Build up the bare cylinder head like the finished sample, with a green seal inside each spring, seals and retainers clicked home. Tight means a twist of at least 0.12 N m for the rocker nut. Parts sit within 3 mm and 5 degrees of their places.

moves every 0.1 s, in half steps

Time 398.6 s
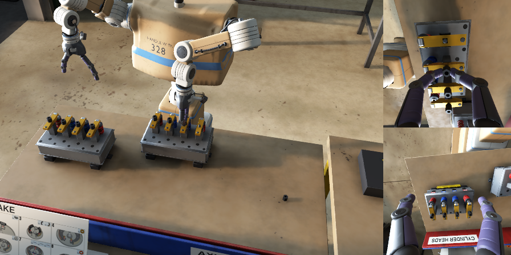C543 R391708559500600500594500467126t500426646i500574647e367635607 L494738523500600500478500402008t500512645i500487646e542642519

L504496501500612500500e495484511
L504496501500594500500
L504496501499570502500
L504496501499560502500
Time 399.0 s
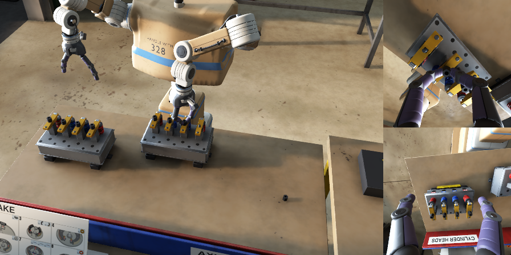C543 R391708559500600500594500467126t500426646i500574647e367635607 L494738523500600500416500446008t500512645i500487646e541639521

L504496501500558500500
L504496501498558499500
L504496501498556499500
L504496501500556500500
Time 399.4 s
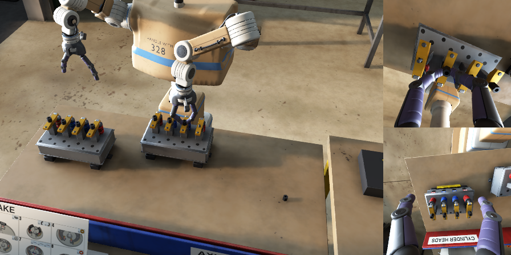C543 R391708559500600500594500467126t500426646i500574647e367635607 L494738523500600500401500485008t500512645i500487646e541638522

L504496501500558500500
L504496501499558502500e496490507
L504496501499556502500
L504496501500558500500
